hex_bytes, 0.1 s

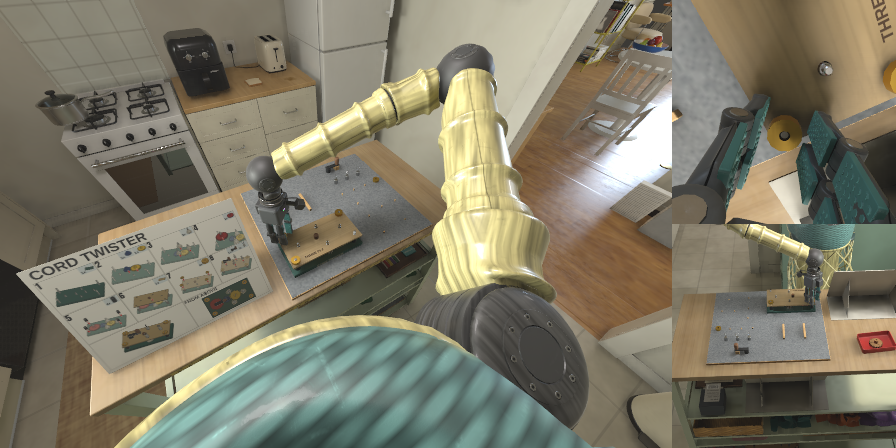R -170 601 470, 0 100 0, -22 0 -98, 36. Base. Head -36 50. Camera 1593, 0 76 65, 100 0 0

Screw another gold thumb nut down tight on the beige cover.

8008008008007FE7F9FFF800800800800800
